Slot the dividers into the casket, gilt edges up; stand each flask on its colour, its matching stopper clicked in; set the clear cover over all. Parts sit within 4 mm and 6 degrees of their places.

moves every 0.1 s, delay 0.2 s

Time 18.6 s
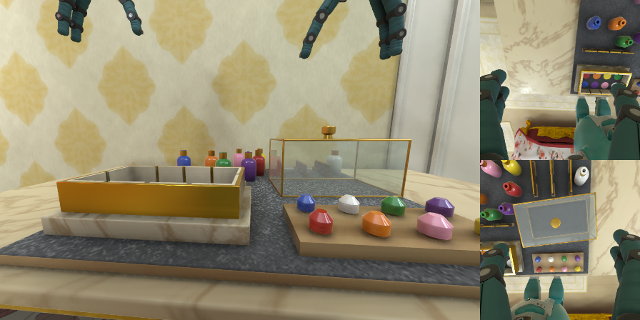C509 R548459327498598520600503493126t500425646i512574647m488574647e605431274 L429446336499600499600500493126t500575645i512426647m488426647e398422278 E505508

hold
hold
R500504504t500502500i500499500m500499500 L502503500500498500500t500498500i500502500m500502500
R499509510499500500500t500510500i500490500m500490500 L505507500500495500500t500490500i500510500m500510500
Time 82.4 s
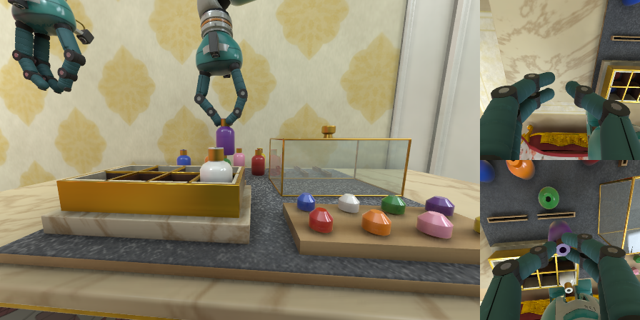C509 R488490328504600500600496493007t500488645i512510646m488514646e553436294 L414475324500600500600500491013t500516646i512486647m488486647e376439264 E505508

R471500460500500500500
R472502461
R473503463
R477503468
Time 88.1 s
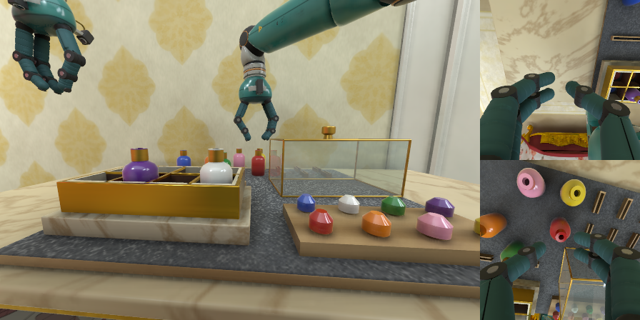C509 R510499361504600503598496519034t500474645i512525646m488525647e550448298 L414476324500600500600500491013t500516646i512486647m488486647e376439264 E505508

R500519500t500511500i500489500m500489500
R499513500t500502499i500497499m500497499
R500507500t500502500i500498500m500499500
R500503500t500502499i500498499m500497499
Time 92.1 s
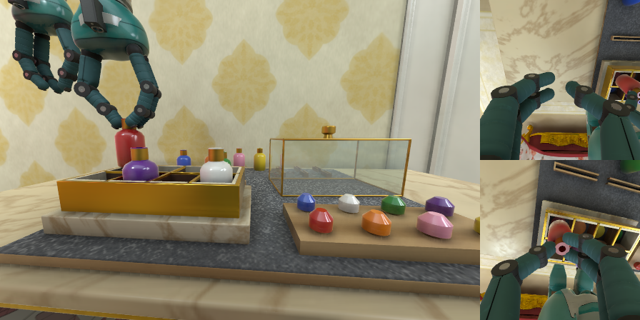C509 R455494309504600502598496519007t500487645i512511646m488511646e525438287 L414476324500600500600500491013t500516646i512486647m488486647e376439264 E505508

R500517500
R500513500
R500509500500500501500
hold
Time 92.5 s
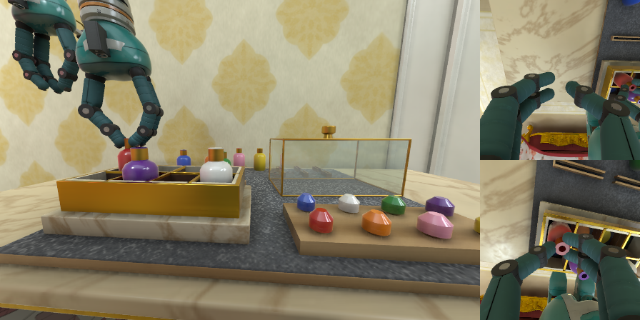C509 R455501309504600502598495519007t500487645i512511646m488511646e525442289 L414476324500600500600500491013t500516646i512486647m488486647e376439264 E505508

R501501500
hold
hold
R500501500t500508497i500494498m500493498
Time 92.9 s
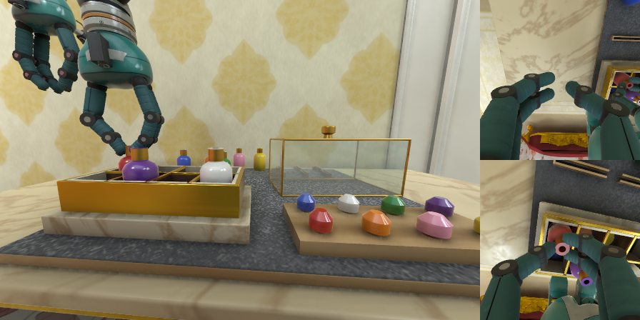C509 R455503309503600502598496519007t500487645i512511646m488512646e526443290 L414476324500600500600500491013t500516646i512486647m488486647e376439264 E505508

Rt500503499i500498499m500498499
Rt500499500i500501500m500501500
Rt500498500i500502500m500502500
R500500500t500497500i500503500m500503500
R500499500t500496500i500504500m500504500
R500494500t500489500i500512500m500512500
R500489500t500491500
R500484500i500508500m500508500
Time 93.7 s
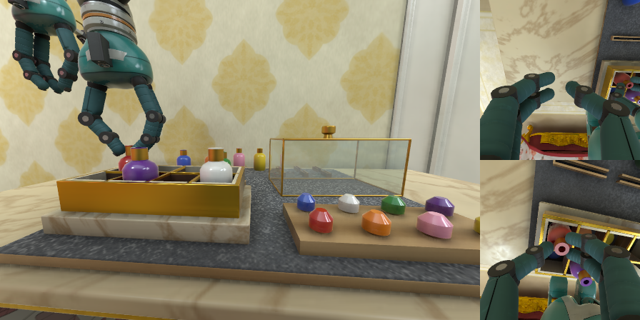C509 R455503309504600501598496519016t500482645i512516646m488516646e526443290 L414476324500600500600500491013t500516646i512486647m488486647e376439264 E505508

R501481502t500497500m500503500
R507483508
R514488514
R522494523
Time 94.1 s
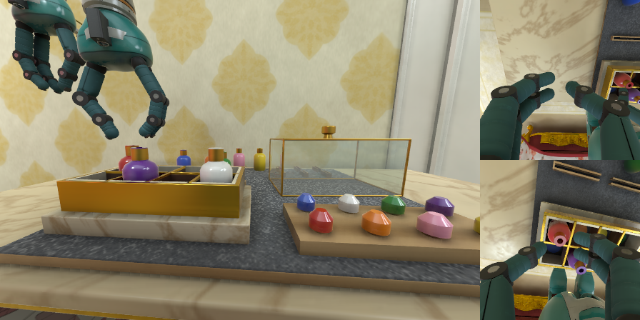C509 R455497309503600502598496519033t500474645i512525646m488525647e526440288 L414476324500600500600500491013t500516646i512486647m488486647e376439264 E505508

R529499531
R533502534
R533505535
R533507534499499500500
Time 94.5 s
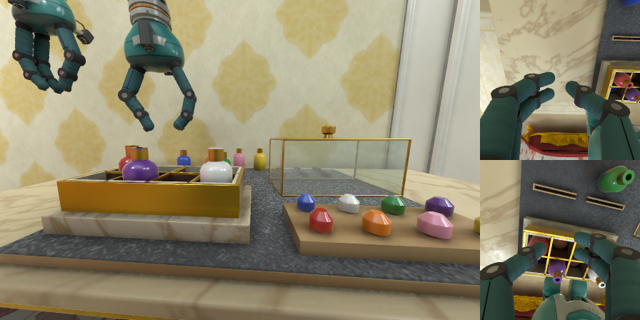C509 R466494321503600502598496519034t500473645i512525646m488525647e533439291 L414476324500600500600500491013t500516646i512486647m488486647e376439264 E505508

R532508534
R529507531
R525506526
R518505518
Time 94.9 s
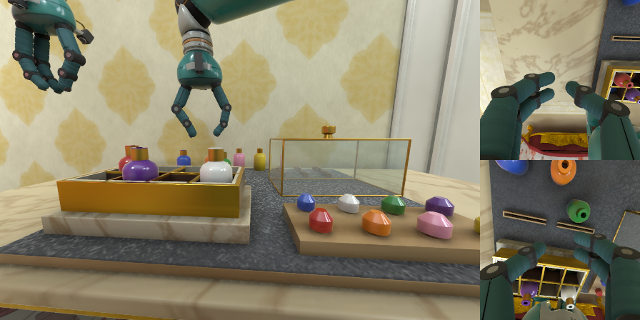C509 R480497336503600501598497519034t500473645i512525646m488525647e541443295 L414476324500600500600500491013t500516646i512486647m488486647e376439264 E505508

R511503512
hold
R501501501
hold
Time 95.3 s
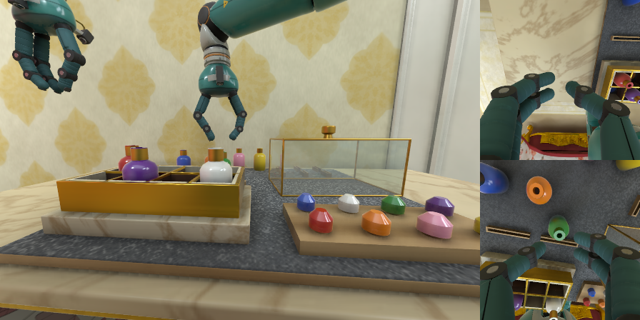C509 R487498343503600501598496519034t500473645i512525646m488525647e544446296 L414476324500600500600500491013t500516646i512486647m488486647e376439264 E505508

hold
R498510500t500503500i500496500m500496500
R497519500t500511500i500488500m500488500
R498522500499500499500t500511500m500488500e498508501
R500518500t500511500i500489500m500489500
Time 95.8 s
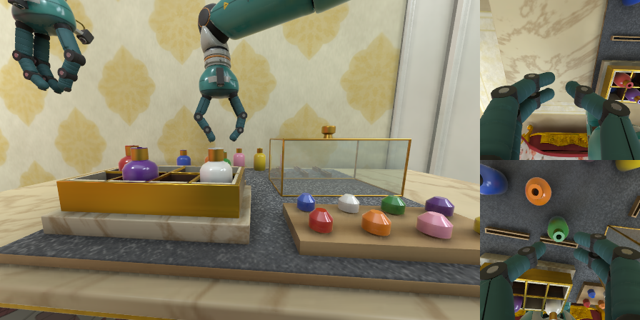C509 R487500344504600501598496519033t500474645i512525646m488524647e544446297 L414476324500600500600500491013t500516646i512486647m488486647e376439264 E505508

R499512499t500503499i500497499m500497499
R500507499t500502500i500497500m500499500
Rt500502499i500498499m500496499
Rt500507498i500494499m500493498
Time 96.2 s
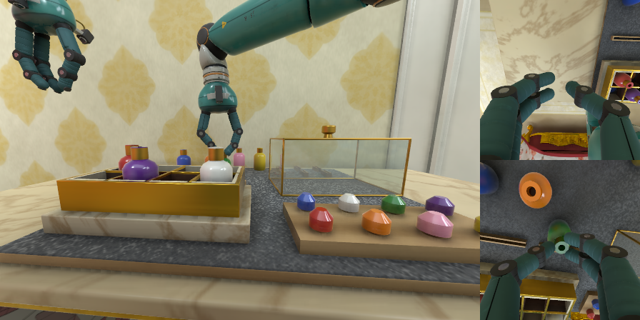C509 R487508344505600500598495519010t500485645i512513646m488513647e544449297 L414475324500600500600500491013t500516646i512486647m488486647e376439265 E505508

Rt500509497i500494498m500492497
hold
hold
Ri500494498
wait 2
R500495500
R500489500
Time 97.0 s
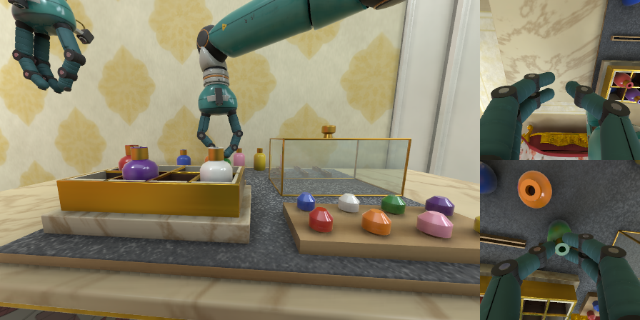C509 R487509343505600501598495519008t500487645i512511646m488512646e544450297 L414475324500600500600500491013t500516646i512486647m488486647e376439265 E505508

R500483497
R501479491
R502476480
R503476469t500509496m500492497
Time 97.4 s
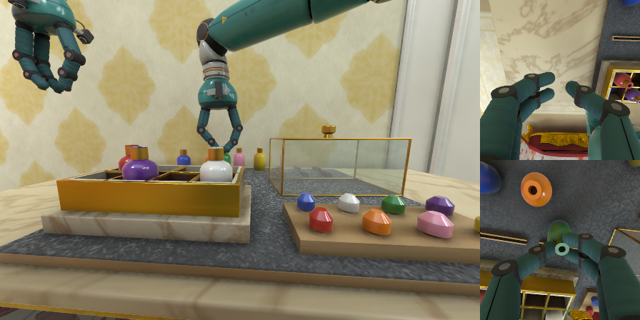C509 R487506343505600501598495519008t500487645i512511646m488512646e544448297 L414475324500600500600500491013t500516646i512486647m488486647e376439264 E505508

R504478460500501500500t500510496i500493497m500491497
R505480456t500512495i500492497m500490496
R505484455
R505489455t500511495e518482492
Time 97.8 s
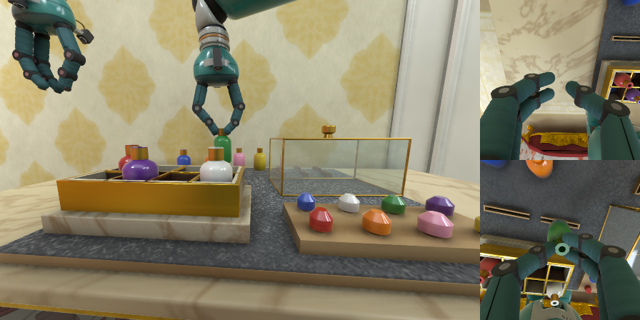C509 R488494330504600501598496519007t500487645i512511646m488512646e553439295 L414475324500600500600500491013t500516646i512486647m488486647e376439264 E505508

R504496461
R503502470
R502507482
R501508491
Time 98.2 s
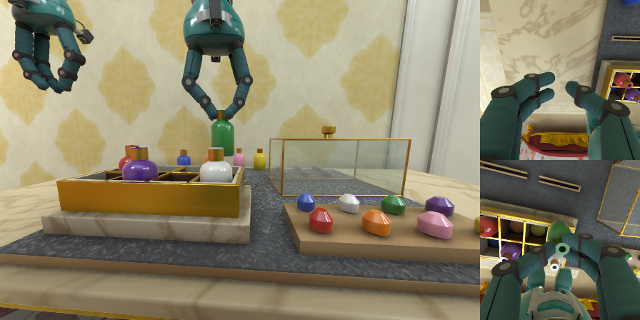C509 R490489311504600501598496519007t500487645i512511646m488512646e561432292 L414475324500600500600500491013t500516646i512486647m488486647e376439265 E505508

R500506497
hold
hold
hold
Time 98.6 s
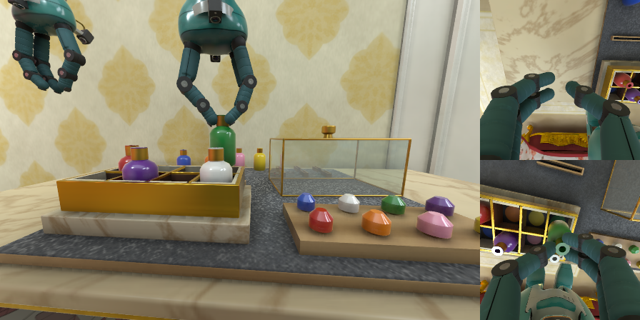C509 R491492306504600500598496519007t500487645i512511646m488512646e563432292 L414476324500600500600500491013t500516646i512486647m488486647e376439264 E505508

R499501501500500499500
R499504502500500498500
R500511502
R500517501
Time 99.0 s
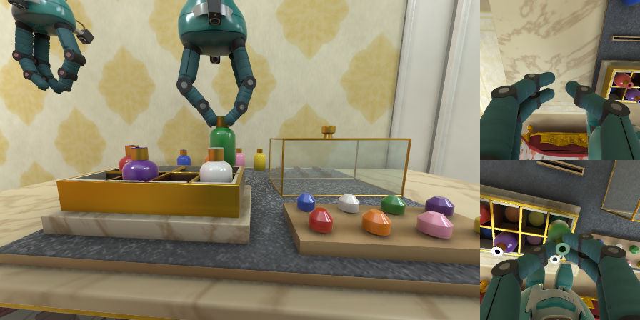C509 R490493306505600500598496519007t500487645i512511646m488512646e562433292 L414475324500600500600500491013t500516646i512486647m488486647e376439264 E505508

R500518500
R500517500
R500513499501500500500
R500509499
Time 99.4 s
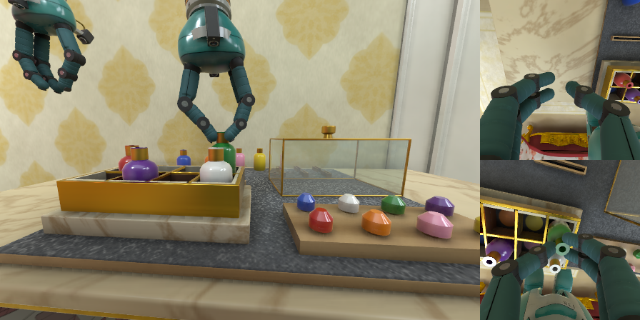C509 R490499307506600500598494519007t500487645i512511646m488512646e561436294 L414475324500600500600500491013t500516646i512486647m488486647e376439264 E505508

R500504500
hold
hold
Rt500505498i500496498m500495498 Lt500508500i500492500m500492500
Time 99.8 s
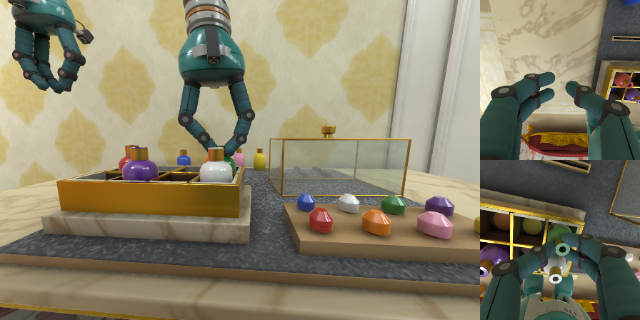C509 R490503307506600501598494519007t500488645i512511646m488512646e561437295 L414475324500600500600500491013t500516646i512486647m488486647e376439264 E505508

R500500500t500501500i500499500m500499500 L501500500t500511500i500489500m500489500
Rt500499500i500502500m500501500 L505502502
Rt500497500i500503500m500503500 L511504505
R500500500t500496500i500504500m500504500 L520507511
R500498500t500495500i500506500m500505500 L529510515
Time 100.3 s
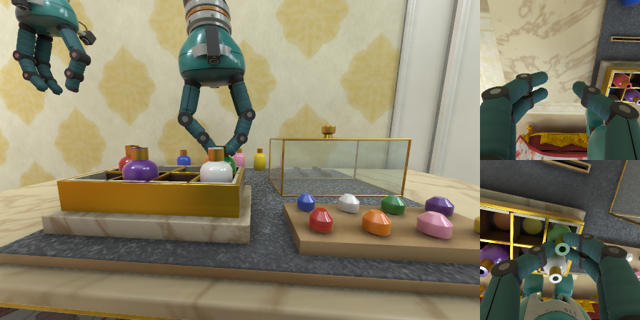C509 R490503307506600501598494519010t500486645i512513646m488514647e561437295 L415476325500600500600500491032t500526646i512476647m488476647e376439265 E505508

R500493500 L537513518500500501500
R500488500 L541515520500499501500
R501483500 L542515521e528493528
R504479500 L542515521
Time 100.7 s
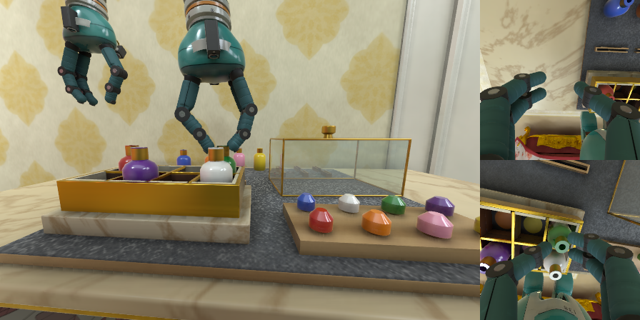C509 R490501307506600501598494519020t500481645i512518646m488518647e561437294 L429481332499600500600501491035t500527646i512475647m488475647e382437274 E505508

R515480500500501500500 L542515521501500501500
R528482501500502500500e527489492 L542515521
R540485500499503501500 L543515521
R547486499499503501500 L543515521500499500500
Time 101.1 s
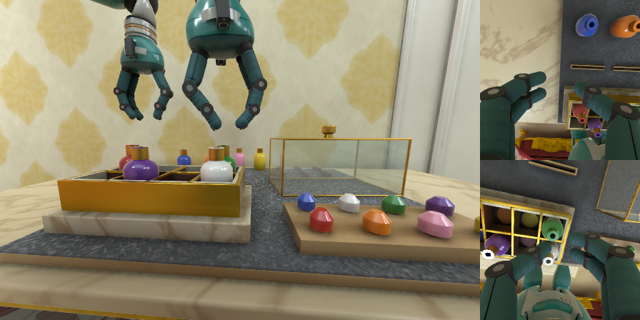C509 R495492307506600501598494518021t500481645i512519646m488519647e565433293 L448488342498600500600502492035t500527646i512475647m488475647e396435287 E505508

R550488500500503501500 L543515521500499501500
R550490500500504500500 L541515521
R550491499499504500500e543500479 L537514519
R550491499499504500500e542500476 L532512516501500500500
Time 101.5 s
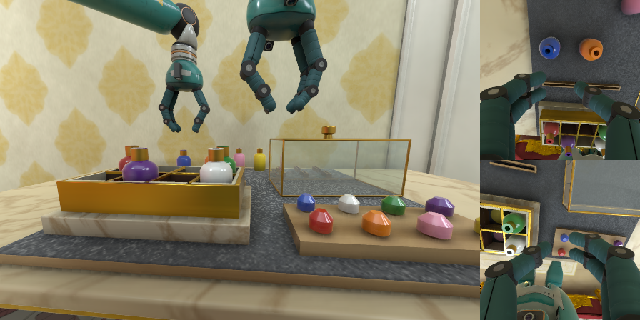C509 R516486307504600501599496513021t500481645i512519646m488519647e584431287 L466494351496600499600504493035t500527646i512475647m488475647e413438298 E505508

R550491500500504500500e540503475 L524508511
R551492500500503501500e538506473 L514505507
R551493500499503501500e535507472 L506503503
R550493499499504500500
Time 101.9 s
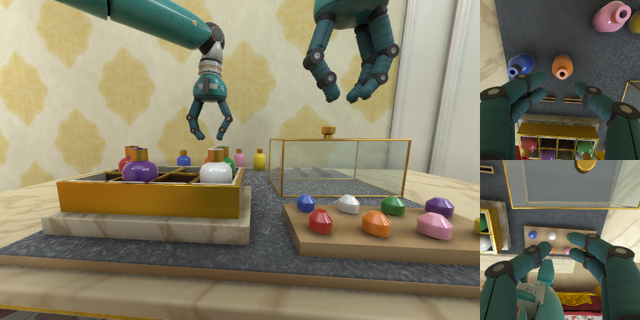C509 R538483307503600501600497507021t500481645i512519646m488519647e602432277 L479499358496600500600504493035t500527646i512475647m488475647e428441304 E505508

R550493500500504500500
R550494500500503500500
R550494500500503500500
R550493500500504501500
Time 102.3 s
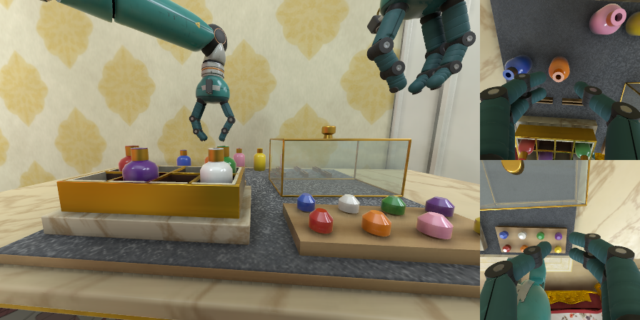C509 R561479308502600500600498501021t500481645i512519646m488519647e618436264 L480499358496600500600504493035t500527646i512475647m488475647e430442305 E505508

R550494500500504501500
R550494501500503500500e513505476
R547495501500503500500e510503478
R540496500500503500500
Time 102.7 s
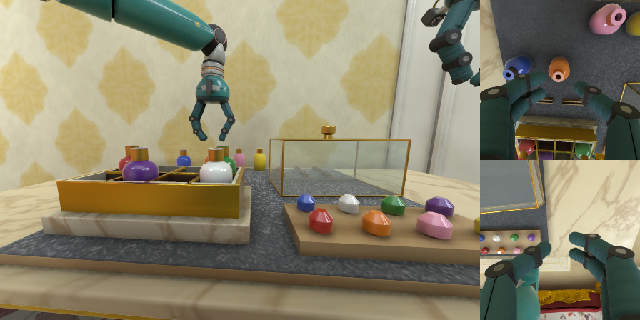C509 R581477308501600500600499497021t500481645i512519646m488519647e627440252 L480499358496600500600504493035t500527646i512475647m488475647e429442305 E505508

R529497500500503500500
R518498500
R508499501
hold
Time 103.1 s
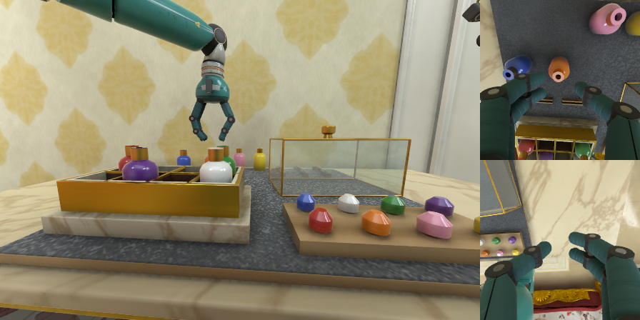C509 R600475308500600500600500492021t500481645i512519646m488519647e631442244 L480499358496600500600504493035t500527646i512475647m488475647e429442305 E505508

hold
hold
L499510500t500494500i500505500m500506500
L499520499500499501500
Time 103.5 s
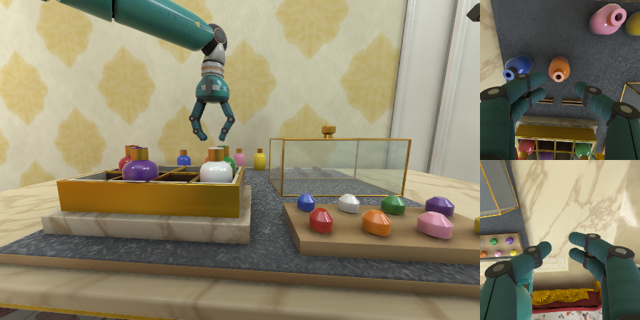C509 R601475308500600500600500492021t500481645i512519646m488519647e631442244 L480499358496600500600504493035t500527646i512475647m488475647e430442305 E505508

R500500500 L499522499t500494500i500505500
L500519500500500500500t500494500i500506500m500506500e499504501
L500513500t500494500i500505500m500506500
L500507500t500494500i500506500m500506500
